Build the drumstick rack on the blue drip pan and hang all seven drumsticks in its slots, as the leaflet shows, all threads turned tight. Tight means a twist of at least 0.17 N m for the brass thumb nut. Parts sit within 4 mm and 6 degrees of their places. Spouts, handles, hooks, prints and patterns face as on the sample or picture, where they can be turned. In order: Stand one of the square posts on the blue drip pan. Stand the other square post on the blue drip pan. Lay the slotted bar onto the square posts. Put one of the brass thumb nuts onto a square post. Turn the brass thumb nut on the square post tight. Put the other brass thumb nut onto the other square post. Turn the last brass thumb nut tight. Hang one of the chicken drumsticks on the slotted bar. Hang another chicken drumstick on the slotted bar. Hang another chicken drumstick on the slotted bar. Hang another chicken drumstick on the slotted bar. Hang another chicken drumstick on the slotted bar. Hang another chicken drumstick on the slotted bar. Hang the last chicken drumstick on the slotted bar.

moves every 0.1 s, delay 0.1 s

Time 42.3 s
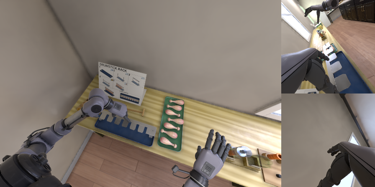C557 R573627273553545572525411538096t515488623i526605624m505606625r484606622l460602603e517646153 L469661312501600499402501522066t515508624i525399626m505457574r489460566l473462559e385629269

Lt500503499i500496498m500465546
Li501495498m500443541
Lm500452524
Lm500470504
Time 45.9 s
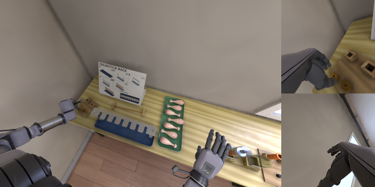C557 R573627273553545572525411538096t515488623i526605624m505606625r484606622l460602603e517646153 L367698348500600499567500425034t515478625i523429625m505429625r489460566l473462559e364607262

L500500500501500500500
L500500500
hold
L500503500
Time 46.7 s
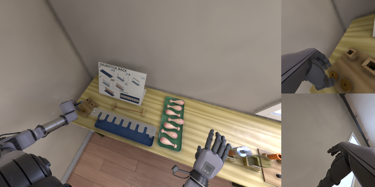C557 R573627273553545572525411538096t515488623i526605624m505606625r484606622l460602603e517646153 L366703348500600499567499426034t515478625i523429625m505429625r489460566l473462559e367614260

L500508500
L500502500
hold
hold
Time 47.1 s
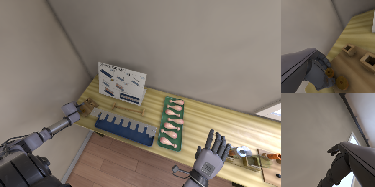C557 R573627273553545572525411538096t515488623i526605624m505606625r484606622l460602603e517646153 L366708348500600500567500426034t515478625i523429625m505429625r489460566l473462559e371619258

Lt500497500i500503500m500502500
Lt500494500i500505500m500506500
Li500505500m500509500
Lt500495500i499505500m500505500
Lt500495500i499505500m500505500
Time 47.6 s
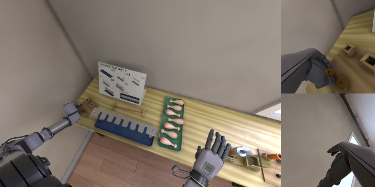C557 R573626273553545572525411538096t515488623i526605624m505606625r484606622l460602603e517646153 L366708348500600500567500426024t515473625i522433625m505435625r489460566l473462559e371619258

Lt500497499i500501499m500501499
Lt501489497i500504499m500505498r500500498l500500499
Lt501485495i500505498m500506497r500500497l500500497
Lt501486496i500506498
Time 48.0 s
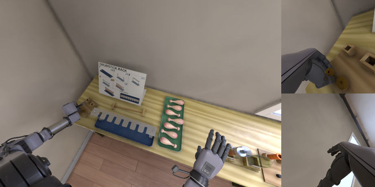C557 R573627273553545572525411538096t515488623i526605624m505606625r484606622l460602603e517646153 L366708348500600500567500426021t515471624i522435625m505436625r489460565l473462559e371619258

Li499507498m500508497r500500497
L500495500r500500497l500500498
L499482500l500500498
L498472501r500500497l500500498
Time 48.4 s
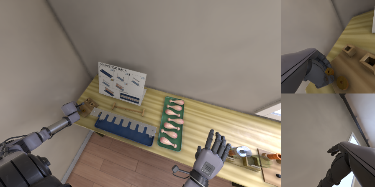C557 R573626273553545572525411538096t515488623i526605624m505606625r484606622l460602603e517646153 L366706348500600500567500426020t515470624i522435625m505436625r489460561l473462556e370618258

L499472501t501485496i499508498m500509497l500499498
L501479500t501486496i499507498r500499497l500499498
L501489499t501487496m500508497l500499498
Lr500499498l500499498
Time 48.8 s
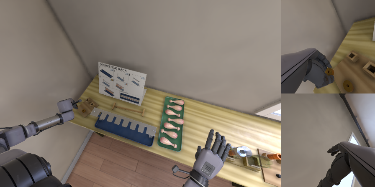C557 R573627273553545572525411538096t515488623i526605624m505606625r484606622l460602603e517646153 L366696348500600500567500426020t515471624i522436625m505436625r488459558l473462553e362603263

Lr500499499
hold
R500499500 L500499501
R500495500e500495500 L500495500e500496500
R500489500e500489500 L500489500e500490499
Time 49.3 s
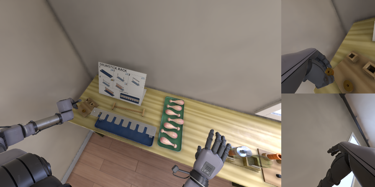C557 R573626273553545572525411538096t515488623i526605624m505606625r484606622l460602603e517646153 L366695348500600500567500426020t515471624i522436625m505436625r488458556l472461551e361601264

R500484500e500483500 L500483500e501485499
R500479500e500480500 L500479500e499478501
R500475500e501480501 L500474500e497469505
R500475500e501480501 L499475500e497470504
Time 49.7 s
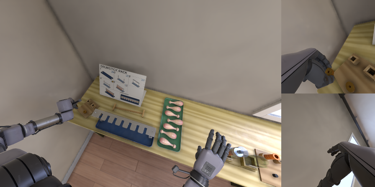C557 R575630270553545572525411538096t515488623i526605624m505606625r484606622l460602603e519650150 L368699345500600500567500426020t515471624i522436625m505436625r488458556l472461551e363604262

R500476500e501479501 L500476500e499474503
R500478500e500479501 L500479500e500478500
R500480500e499480501 L500480500e500480500
R500481500e499480500 L500481500e501483499
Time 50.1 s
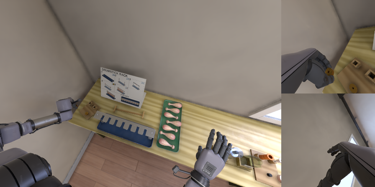C558 R573628268554545571525411538096t515488623i526605624m505606625r484606622l460602603e517648149 L367697345500600500566500425020t515471624i522436625m505436625r488458556l472461551e360600263

R500481500e499480500 L500480500e501482499
R500479500e500479500 L500478500e500478500
R500480500e500479500 L500479500e500480499
R500479500e500479500 L500480500e500481499
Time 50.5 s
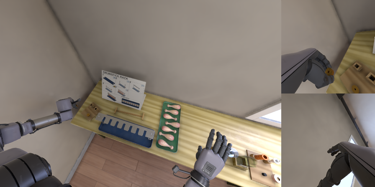C557 R575627270553545572525411538096t515488623i526605624m505606625r484606622l460602603e519648151 L368695345500600500567500426020t515471624i522436625m505436625r488458556l472461551e362600263

R500478500e500480500 L500479500e500479500
R500479500e500480500 L500479500e500479500
R500480500e499479500 L500480500e500481499
R500483500e498479499 L500483500e502488496
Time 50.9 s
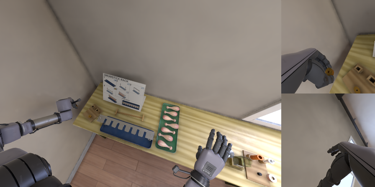C557 R573628270554545571525411538096t515488623i526605624m505606625r484606622l460602603e517650151 L367697347500600500566500425020t515471624i522436625m505436625r488458556l472461551e360602265

R500489500e497482499 L500489500e504496493
R500495500e498490499 L500495499e503499496
hold
hold
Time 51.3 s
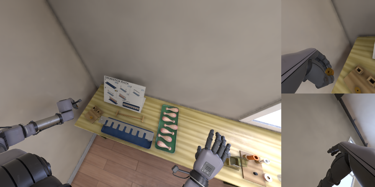C558 R573634270553545571525411538096t515488623i526605624m505606625r484606622l460602603e517653150 L367703346500600499567499426020t515471624i522436625m505436625r488458556l472461551e362609262

hold
hold
L500499500
B505504500
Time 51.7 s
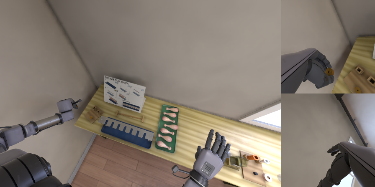C558 R573634270553545571525411538096t515488623i526605624m505606625r484606622l460602603e517653150 L367703346500600500567500425020t515471624i522436625m505436625r488458556l472461551e361609262

B516514500
B528524501
B535531501
B538533501
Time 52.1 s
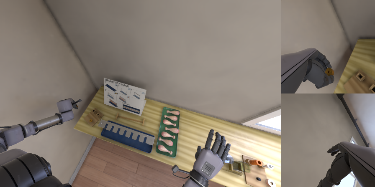C557 R572629273553545572525411538096t515488623i526605624m505606625r484606622l460602603e517649151 L365698348500600500567500426020t515471624i522436625m505436625r488458556l472461551e361604261

B534530500
B525522500
B513511500
hold
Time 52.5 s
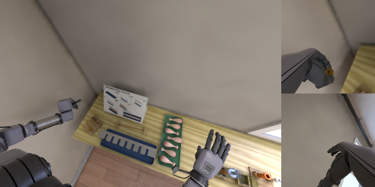C557 R573630271554545571525411538096t515488623i526605624m505606625r484606622l460602603e516650151 L367698349500600500566500425020t515471624i522436625m505436625r488458556l472461551e361605263

hold
hold
hold
Lt500487497i500505499r500499499l500499499
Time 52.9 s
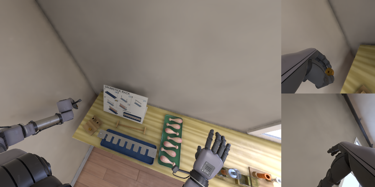C557 R574631272553545571525411538096t515488623i526605624m505606625r484606622l460602603e517651152 L367700348500600500567500425020t515471624i522436625m505436625r488458556l472461551e362606264

hold
hold
L511501491500495502500
L522501482501490504500
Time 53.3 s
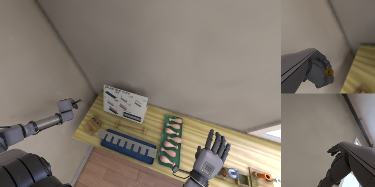C557 R574631272553545571525411538096t515488623i526605624m505606625r484606622l460602603e517651152 L368700348500600500567500426020t515471624i522436625m505436625r488457555l472460550e362606264

L534503473501488503500t501486496i500506499m500509497
L539503467501487501500t501483495i500507498m500510496
L543504464501485499500t502481494i499508497
L545504462500484498500m500511495
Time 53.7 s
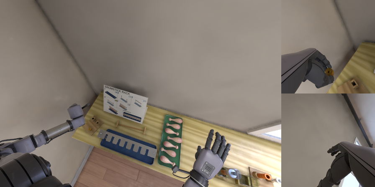C557 R574631272554545571525411538096t515488623i526605624m505606625r484606622l460602603e517651152 L383701335496600501580504440020t514471624i522436625m505436625r488457555l472460550e367618255

L547504461500484497500
L547504460500483497500t502481494
L545504461499483497500
L545504463499484496500
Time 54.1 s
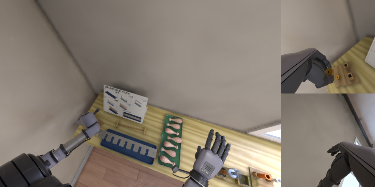C557 R574631272554545571525411538096t515488623i526605624m505606625r484606622l460602603e517651152 L403702318500600501593501463019t515471624i522436625m505436625r488457555l472460550e383637239

L543504464499484497500
L537504468498486499500
L528503476499489501500
L521502484499491503500
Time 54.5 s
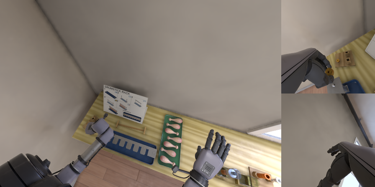C557 R574631272554545571525411538096t515488623i526605624m505606625r484606622l460602603e517651152 L420704303503600500599497484019t515471624i522436625m505436625r488457555l472460550e407649226

L511501491t502487496i500505499m500508497
L504500497
L500500499500500500500
hold
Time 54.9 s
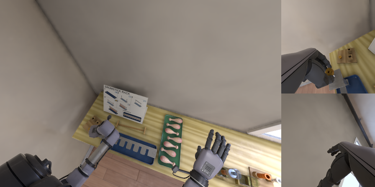C557 R574631272554545571525411538096t515488623i526605624m505606625r484606622l460602603e517651152 L424704299500600500600500490020t515471624i522436625m505436625r488457555l472460550e417652222

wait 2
L499501500
L499503499
L498505499
L498506499
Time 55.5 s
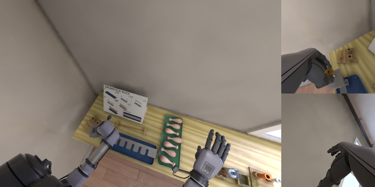C557 R574631272553545571525411538096t515488623i526605624m505606625r484606622l460602603e517651152 L424705299500600500600500490020t515471624i522436625m505436625r488457555l472460550e417651222

L498505499
L499505499
L499506499
L500506500
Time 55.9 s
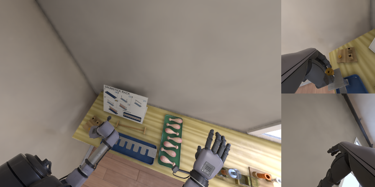C557 R574631272553545571525411538096t515488623i526605624m505606625r484606622l460602603e517651152 L424707299500600500600500490020t515471624i522436625m505436625r488457555l472460550e417651222

L500505500
L500505500
L500506500
L500500500t500484496i500506499m500509497
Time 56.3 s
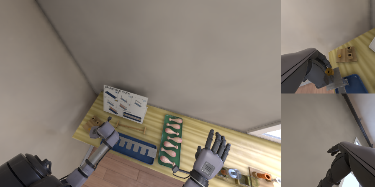C557 R574631272553545571525411538096t515488623i526605624m505606625r484606622l460602603e517651152 L423709299500600500600500490020t515471624i522436625m505437625r488457555l472460550e417651222

Lt500483495i500507498
L500500499m500509496
Lt501484495
hold
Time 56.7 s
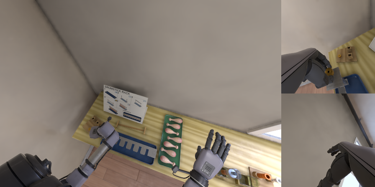C557 R574631272553545571525411538096t515488623i526605624m505606625r484606622l460602603e517651152 L423709299500600500600500490020t514471624i522436625m505436625r488457555l472460550e417651222

hold
Lt502487497i500505499m500508497
L500501500500505500500
L500501499500510500500
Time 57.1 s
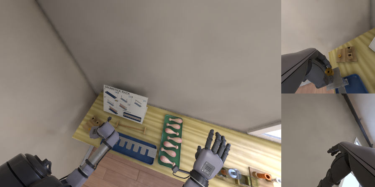C557 R574631272553545571525411538096t515488623i526605624m505606625r484606622l460602603e517651152 L423709299500600500600500490020t514471624i522436625m505436625r488457555l472460550e417651222

L500502499500513500500t501486496
L500502500500513500500
L500502500500513500500
L500501500500513500500
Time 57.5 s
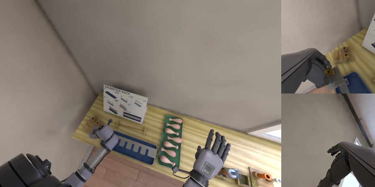C557 R574631272553545571525411538096t515488623i526605624m505606625r484606622l460602603e517651152 L423710299500600500596500473020t515471624i522436625m505436625r488457555l472460550e415650218

L500501500500513500500
L500502500501513500500
L500502500501513500500
L500502499500512500500
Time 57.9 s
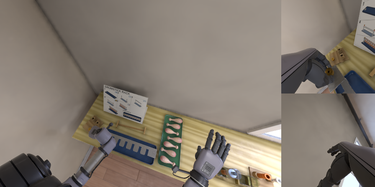C557 R574631272553545571525411538096t515488623i526605624m505606625r484606622l460602603e517651152 L424711299500600500589500454020t515471624i522436625m505436625r488457555l472460550e413648214

L500501500500508500500
hold
hold
L499500500500501500500t501485495i500507498m500509496
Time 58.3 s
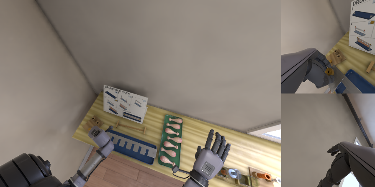C557 R574631272553545571525411538096t515488623i526605624m505606625r484606622l460602603e517651152 L424711299500600500583500444020t515471624i522436625m505436625r488457555l472460550e411647212

L499500500500506500500t502477492i499511497m500513494r500500501l500500501
L499499500500514499500t502476491i499511496m500514494
L498499500500529499500t502475491i499512496
L498500500500544500500t502473490i499512496m500515493
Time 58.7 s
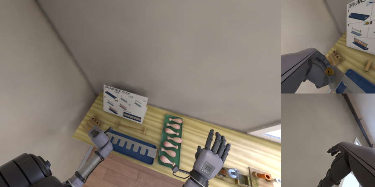C557 R574631272553545571525411538096t515488623i526605624m505606625r484606622l460602603e517651152 L423711299500600500576500435019t515470624i522436625m505436625r488457556l472460551e408645210

L499499500501551500500t502470488i499514496m500516493r500500499
L500499500501554500500t503466486i499515495m500518492l500500499
L499499500500554500500t503466485i499516494m500518491
L500499500500553499500t503467486i499515495
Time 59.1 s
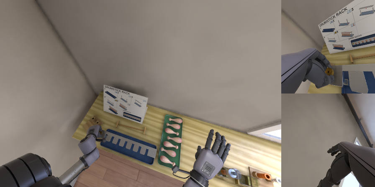C557 R574631272553545571525411538096t515488623i526605624m505606625r484606622l460602603e517651152 L423711298499600500514500401018t515470624i522437625m505437625r488457556l472460551e389634208

L499499500500549499500t503470487i499514495m500517492
L499499500500545499500t502472489i499513496m500516493
L500499501500543499500t502474490i499512496m500515493
L500499501500540500500t502475491i499511497
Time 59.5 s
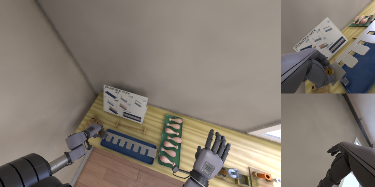C557 R574631272553545571525411538096t515488623i526605624m505606625r484606622l460602603e517651152 L423711298500600500443500418018t515470624i522437625m505437625r488457555l472460550e370621222

L499500501500538500500t502476492m500514494
L500500500499539500500t501477492i499510497
L500499500499539500500t501478492m500513494
L500499500499539500500t501479493i499509497
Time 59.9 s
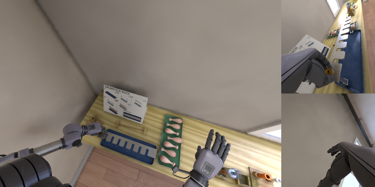C557 R574631272553545571525411538096t515488623i526605624m505606625r484606622l460602603e517651152 L423711298500600501407500463019t515470624i522436625m505437625r488457555l472460550e361611243

L500499500499543500500t501478492i499510497
L501499500499549500500t501476491i499511496m500514493
L501499501499553500500t501475490
L500499501499555500500t502473490i499512496m500515493
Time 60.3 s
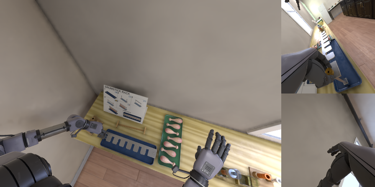C557 R574631272554545571525411538096t515488623i526605624m505606625r484606622l460602603e517651152 L423711298500600501404499527019t515470624i522436625m505437625r488457555l472460550e363611258

L500499501499555500500t502471489i499513496m500516493
L500499500499554501500t502470488m500517492
L500499500500547501500m500516492
L500498501500537501500t502471489
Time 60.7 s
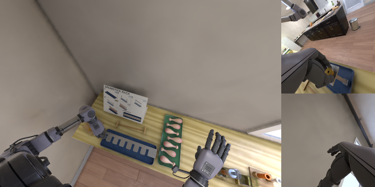C557 R574631272554545571525411538096t515488623i526605624m505606625r484606622l460602603e517651152 L423712298501600501454500589019t515470624i522437625m505437625r488457555l472460550e378631258

L500498501499522501500t503472489i499512496m500516493
L501498500499509501500t503473490m500515493
Lt502474490i499511496
L500499500t502475491
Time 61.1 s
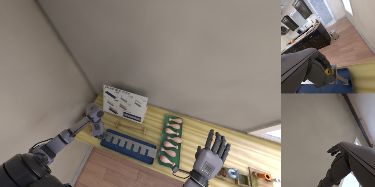C557 R574631272554545571525411538096t515488623i526605624m505606625r484606622l460602603e517651152 L423711298501600500488500599019t515470624i522437625m505437625r488457555l472460550e388639256

L500500500500500500500i499510497m500514494
hold
hold
hold
L500500500
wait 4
L500499500500499500500t501486496i500506498m500508497
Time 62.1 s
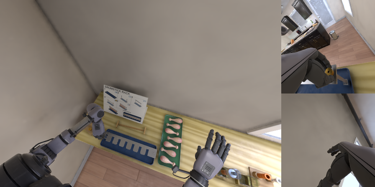C557 R574631272553545571525411538096t515488623i526605624m505606625r484606622l460602603e517651152 L423712298500600500488500599019t515470624i522436625m505436625r488457555l472460550e389640256

L500499500500497500500t500499500i500501500m500501500
L500499500500495500500t500501500i500499500m500499500
L500499500500491500500
L500500500500478500500t500500499i500499500m500499500
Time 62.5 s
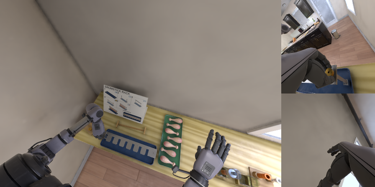C557 R574631272553545571525411538096t515488623i526605624m505606625r484606622l460602603e517651152 L423711298500600500482500598023t514473625i522435625m505435626r488457555l472460550e387639256

L500500500500466500500i500499500
L499499500500455500500t500503500i500496500m500496500
L500499500500449500500t501505500i501494500r500502504l500502504
L500500500500445499500i500496500m500496500r500503506l501503505
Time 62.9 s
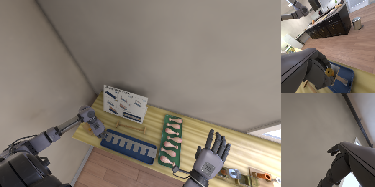C557 R574631272553545571525411538096t515488623i526605624m505606625r484606622l460602603e517651152 L423711298499600500426499567029t514475624i522431625m505432626r488457556l472460551e371623259

L500500500500445499500t501502500i500499500r500502508l501502506
L499500500501448499500t500499500l500501505
L500501500501452500500r500500504l500500504
L500500500501459499500r500500503
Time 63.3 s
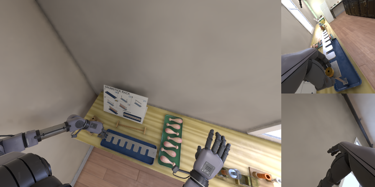C557 R574631272553545571525411538096t515488623i526605624m505606625r484606622l460602603e517651152 L423711299499600500400499504032t515477624i523430625m505430626r489460564l473463558e362610257

L501499500501467499500
L501500500501472499500
L501500499501472499500
L500500499501469500500
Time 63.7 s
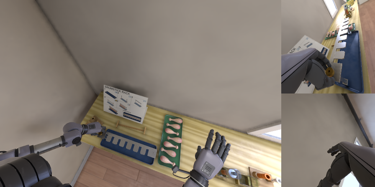C557 R574631272553545571525411538096t515488623i526605624m505606625r484606622l460602603e517651152 L423711298500600499410500456031t515476624i523430625m505430626r489460566l473463559e361611243

L500500500501465501500
L501500500501461501500
L501500500501457500500
L501501500501453500500
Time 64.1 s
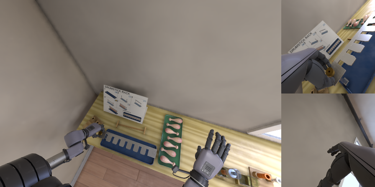C557 R574631272553545571525411538096t515488623i526605624m505606625r484606622l460602603e517651152 L423711298500600499446499416031t515476624i523430625m505430626r489460566l473463559e368620224

L501501500501449501500
L501500501501447501500
L500500501501445501500
L500500501500445501500
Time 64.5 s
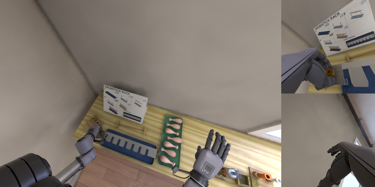C557 R574631272554545571525411538096t515488623i526605624m505606625r484606622l460602603e517651152 L423711298501600500521500402031t515476624i523430625m505430626r489460566l473463559e387632209

L501500500500446501500
L501499500500445501500
L501499500500446501500
L500500500499446501500
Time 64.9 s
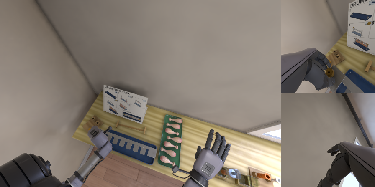C557 R574631272554545571525411538096t515488623i526605624m505606625r484606622l460602603e517651152 L423711299501600501586499449031t515476624i523430625m505430626r489460566l473463559e408645211

L501500500499452501500
L500499500499460501500
L500499500499476501500
L500499500499491501500
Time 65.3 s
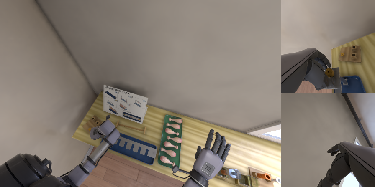C557 R574631272554545571525411538096t515488623i526605624m505606625r484606622l460602603e517651152 L423711299500600501599499511031t515476624i523430625m505430626r489460566l473463559e417652225

L501500499499498500500
hold
Li500501500m500502500
Lt500496500i500505500m500505500
L500500500499502500500m500506500
